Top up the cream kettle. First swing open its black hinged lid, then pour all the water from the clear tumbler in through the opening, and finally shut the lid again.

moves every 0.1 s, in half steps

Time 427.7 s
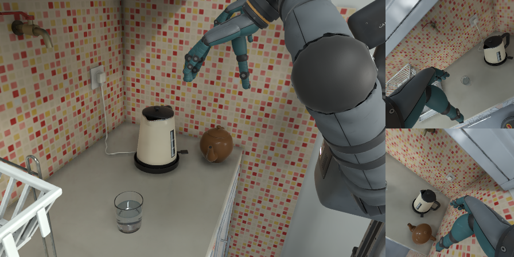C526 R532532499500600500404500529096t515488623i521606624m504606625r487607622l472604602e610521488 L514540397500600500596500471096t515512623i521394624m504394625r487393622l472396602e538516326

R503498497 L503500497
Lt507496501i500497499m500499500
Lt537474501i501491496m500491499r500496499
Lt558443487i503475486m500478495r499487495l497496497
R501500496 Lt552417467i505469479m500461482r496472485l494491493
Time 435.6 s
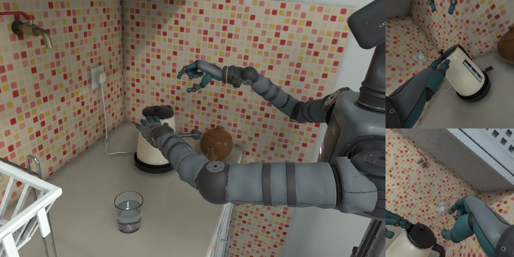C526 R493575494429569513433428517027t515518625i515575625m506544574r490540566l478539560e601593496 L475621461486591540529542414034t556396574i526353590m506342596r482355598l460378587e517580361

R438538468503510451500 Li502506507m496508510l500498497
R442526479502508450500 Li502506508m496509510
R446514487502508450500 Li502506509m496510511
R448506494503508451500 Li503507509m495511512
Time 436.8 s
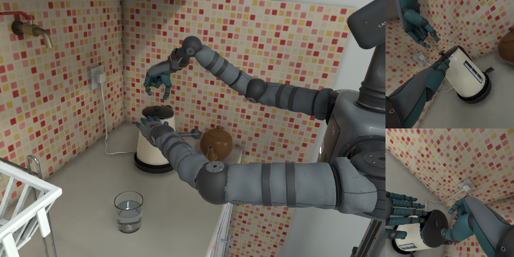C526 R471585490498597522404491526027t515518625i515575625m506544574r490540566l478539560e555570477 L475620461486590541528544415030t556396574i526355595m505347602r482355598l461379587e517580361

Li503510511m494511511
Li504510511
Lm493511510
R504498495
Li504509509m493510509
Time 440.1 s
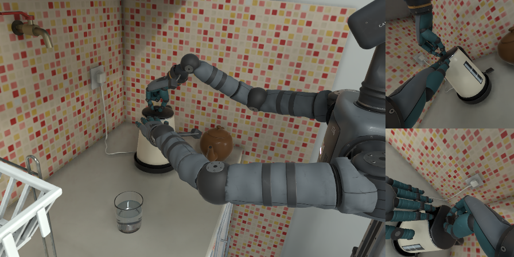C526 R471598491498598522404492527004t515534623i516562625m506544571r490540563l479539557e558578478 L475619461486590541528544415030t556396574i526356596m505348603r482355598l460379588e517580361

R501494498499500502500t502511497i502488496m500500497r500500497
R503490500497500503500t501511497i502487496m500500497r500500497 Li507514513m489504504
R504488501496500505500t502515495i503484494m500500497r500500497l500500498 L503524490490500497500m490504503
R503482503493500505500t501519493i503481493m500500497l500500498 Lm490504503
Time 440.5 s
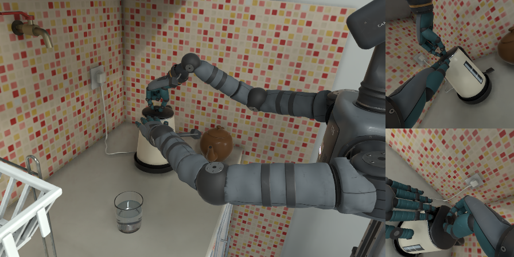C526 R471598491496598519404491527006t516532624i516563625m507544567r491540559l479539554e558578479 L474620461486590542528544415030t556396574i527356596m504346601r482355598l460379588e517580361

R505476504492500507500t501523491i503478491m500500497r500501497
R506472505494500508500t502525490i504475490m500500497l500501498 L504522488i506515514m490506505
R506474505495500506500t502528489i505473488
R502494501496500502500t503524490i505474489m500501498r499501499
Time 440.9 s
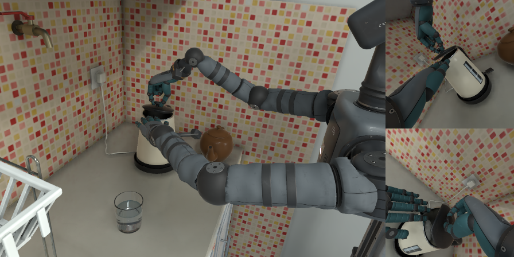C526 R472594493493599514404489527004t515534623i515563625m507544564r491541557l479540552e559577480 L475619461486590542528544415030t556396574i527356596m504347602r482355598l460379587e517580361

Rt504526489i506471487l500501499
R501500498r499502499
Lm491505505
Rt503525489l500501500
R502496501497500503500t502520493i504477491 Li505515514
R503490505493500505500t502516495i503481493
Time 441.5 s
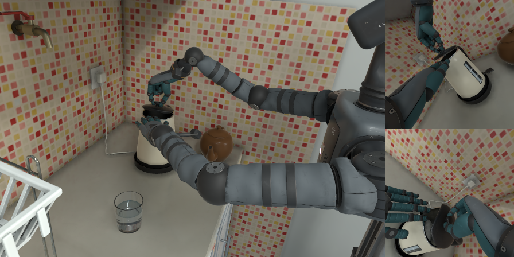C526 R472594493493599512404490527005t515534623i515563625m507545563r490542556l478542551e559576480 L475619461487590542528544415030t556396574i527356596m504347602r482355598l460379587e517580361

R507482513490500510500t502513496i503484494 Li505516514
R511474522483502512500t501511497i502486495
R513472529477502515500t501509497i502488496
R515474533476500517500
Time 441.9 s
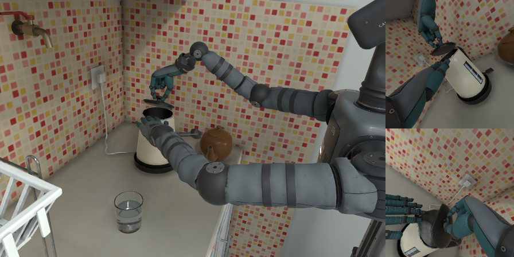C526 R473589497485599499405486529006t515533623i515564625m507545563r490543556l478542551e561576483 L475619461487590542528544415029t556396574i527357597m504347602r482355598l460378587e517580361

R517478537476500517500t502508498
R515482538476502517500i502488496
R515488538476502514500t502507499 Lm491504504
R515492535477502512500t502506499i501489497
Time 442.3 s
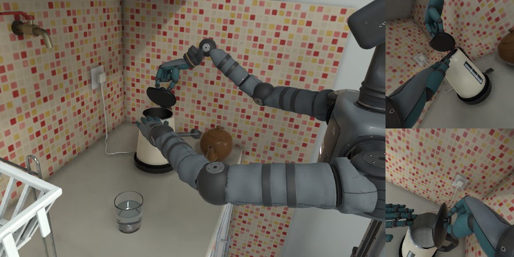C526 R475584505474595481407482533005t514534623i516563625m507545563r490543556l478542551e565575486 L475619461486590542528544415029t556396574i527357597m504347603r482355598l460378587e517580361

R511494527483502512500 Li505515513
R509498518490502510500 Lm491504504
R507500508493502505500 Lm491504503
Rt503506498i501491497 Li505514513m491503503
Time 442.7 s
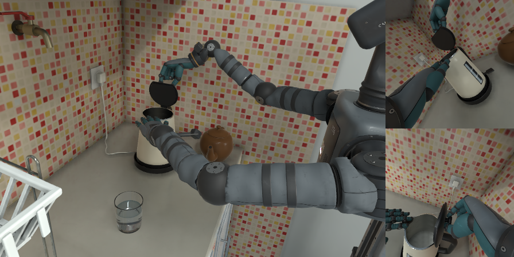C526 R477584510468590471409479536004t514534624i516562625m507545563r490543556l478542551e567575488 L475619461486590542528544415030t556396574i527357597m504347602r482355598l460378587e517580361

Lm491503502
Lm492504503
hold
Rt504506499i501492498 L503516490
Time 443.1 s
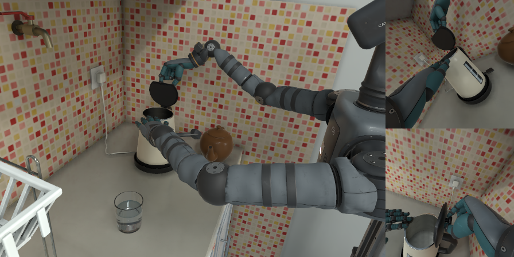C526 R477584510468590471409479536004t514534623i516562625m507545563r490543556l478542551e567575488 L475619461486590542528544415030t556396574i527356596m504346601r482355598l460378587e517581361

L504506488e498482506
L505486484m492505505l500498497
L505464481
L507458469498496493500i502512510m501501502
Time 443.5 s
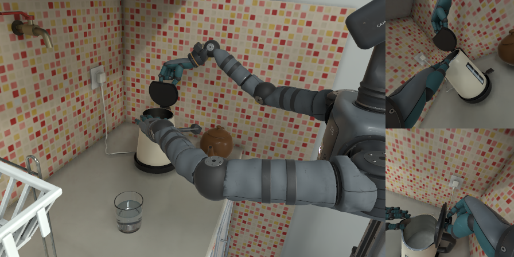C526 R476584510468590471409480536004t514534624i516562625m507545563r490543556l478542551e567575488 L475615459487591539529541413023t556396574i531365606m496351606r482355598l460378587e516575359

L502462453507488488500i502508506m506497497
L496478432518480481500i497494495m507496496
L491502413527474473500i495488490m506497497
L488518400531470468500i495488490e510526405
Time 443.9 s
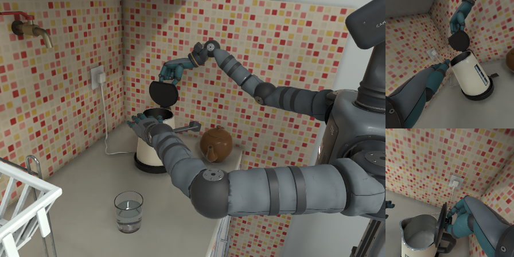C526 R477584510468591471409480536004t514534624i516562625m507545563r490543556l478542551e567575488 L473611446494587549546546424025t556396574i530365606m503347602r482355598l461378587e515575342

L489522399532468467500i497492492
L491522400533466465500i499495495
Rt506506499 L493524401532466464500
L493524401532468464500
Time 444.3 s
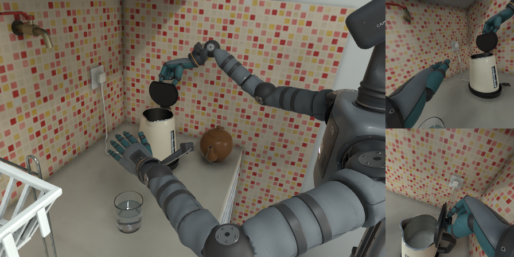C526 R477584510468590471409479536004t514534624i516562625m507545563r490543556l478542551e567575488 L470615424499573569574546452030t556396574i527356597m504347602r482355598l461378587e522584322

L493522401533468465500i500499498
L493524401533468465500
L493526404532468467500
L494530412532468467500i500499498
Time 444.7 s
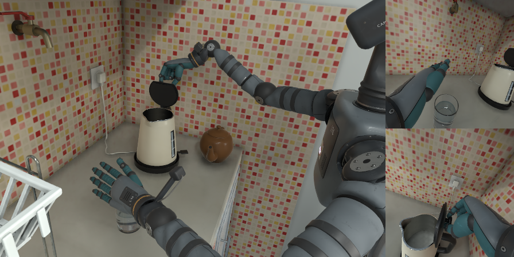C526 R477584510468590471409479536004t514534624i516562625m507545563r490543556l478542551e567575488 L467620403497553585593533483029t556396574i527358599m505347602r482355598l461378587e534593308

L499538425533468465500
L504550441532468467500
L508562458530470470500
L508556471523474475500
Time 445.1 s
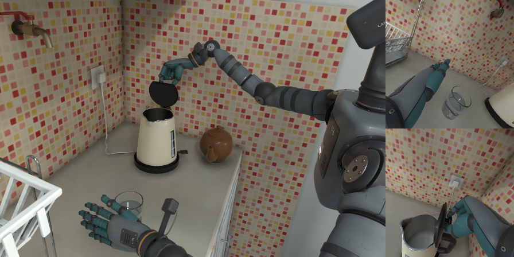C526 R477584510468591472409479536004t514534624i516562625m507545563r490543556l478542551e567575488 L467630389486533593599509512029t556396574i526359600m505347602r482355598l461378587e549607306

L508538484517482483500
L506522492508492491500
hold
L501500498500500500500
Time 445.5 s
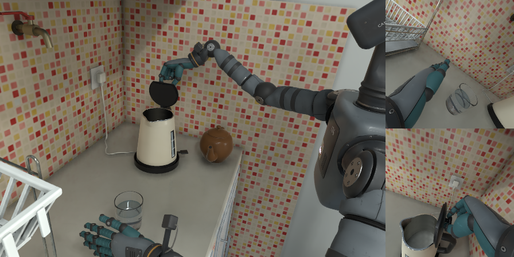C526 R477584510468591471409479536004t514534624i516562625m507545563r490543556l478542551e567575488 L467635387481528594598500520029t556396574i526359600m505347602r482355598l461378587e554613309

hold
Ll499499498
Lt505503502i499500500m500501501
Lt520524515i498510509m500509508r501503503l500499498
Lt519553534i497518516m500522517r502514512l502501501
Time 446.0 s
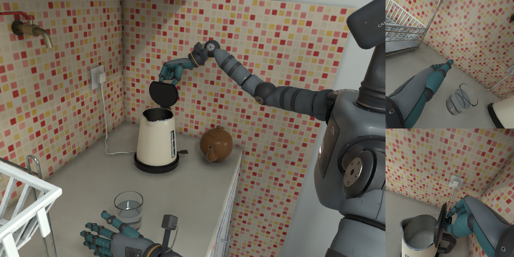C526 R477584510468591472409479536004t514534624i516562625m507545563r490543556l478542551e567575488 L467635387481528594598500520034t568407582i525365607m505352607r483357600l461379588e554613309

Lt494580545i496527519m499534519r503520516l506507508
Lt449592537i497525514m499532514r504531519l509514512
Lt442569519m500522507l508510509
Lt461537504m500514503r502515507l505506505
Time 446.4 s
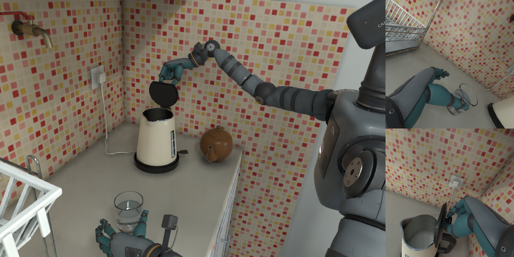C526 R477584510468591472409479536004t514534624i516562625m507545563r490543556l478542551e567575488 L467635387481528594598500520096t527503626i521393624m504388624r487388620l470391599e554613309

Lt486516497r501507502l503503503
Lt494507498l502504503
Lt494504499
hold
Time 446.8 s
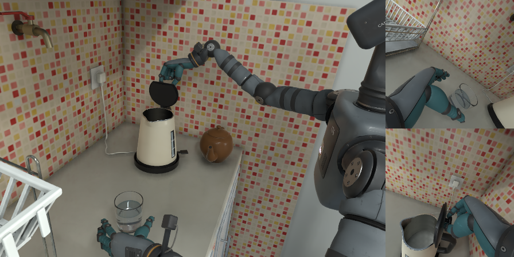C526 R477584510468591472409479536004t514534624i516562625m507545563r490543556l478542551e567575488 L467635387481528594598500520096t517512623i521394624m504393625r487393621l472396602e554613309

L502500501
L501504508
L501508521
L499516533
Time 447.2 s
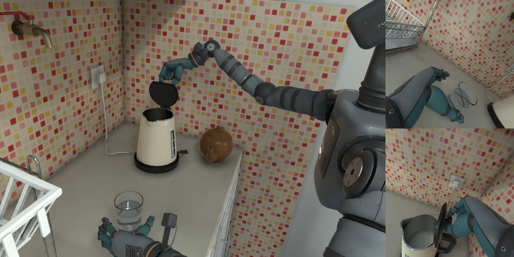C526 R477584510468591472409479536004t514534624i516562625m507545563r490543556l478542551e567575488 L467636391481527594598500520096t515512623i521394624m504394625r487393621l472396602e554614311

L497522542500498500500
L495524547
L495522547t500499500r500501500
L495514545
